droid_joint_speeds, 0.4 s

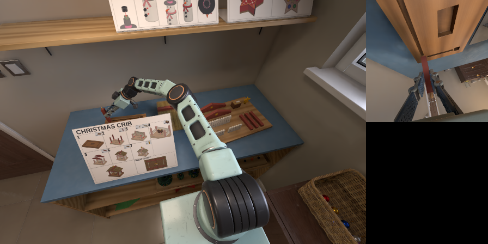R joints 1 91 61 43 -15 45 -78, 690 413 106, 6 76 -65, -100 8 0, 17. Torso joints 439. Base. Head -14 51. Camera -6 117 769, 61 -15 -78, -24 -97 0

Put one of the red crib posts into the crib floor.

[-0.01, 0.02, 0.00, -0.03, 0.00, 0.00, -0.02, 1.00, 0.000, 0.000, 0.000, 0.000, 0.00, 0.00]
